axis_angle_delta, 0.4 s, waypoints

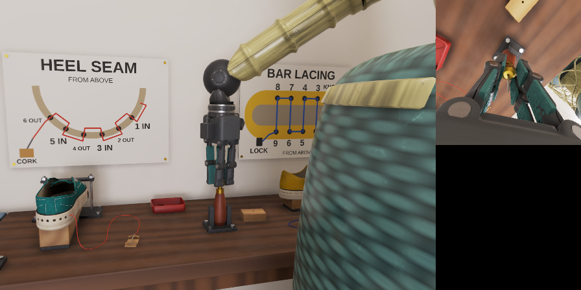R 580 94 126, 0 0 -100, -95 -32 0, 19. Camera -180 319 315, 95 -27 -14, -27 -96 2

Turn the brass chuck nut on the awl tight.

position: 0.1 -0.1 0.1; rotation: -0.90 -0.41 0.10 0.7; gripper: 3.1
